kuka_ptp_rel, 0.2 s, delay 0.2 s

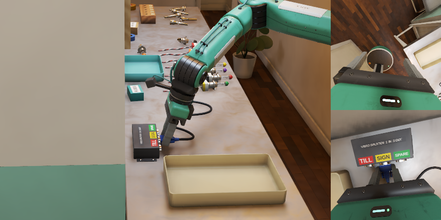R joints 16 93 -31 100 76 -65 -122, 485 -661 25, 21 -20 -96, -70 -71 0, 33. L joints 99 11 -76 83 -82 107 -106, 576 -29 277, 0 0 -100, 0 -100 0, 110. Torso joints 595. Camera 1548 209 751, -70 -58 -42, -64 76 3

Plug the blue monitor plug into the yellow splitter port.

R: PTP_REL {A1 -0.35, A2 1.34, A3 -0.67, A4 1.35, A5 0.47, A6 0.98, A7 1.10}
R: GRIP(0.0)
L: PTP_REL {A1 0.01, A2 0.11, A3 0.04, A4 0.19, A5 0.03, A6 0.00, A7 0.08}
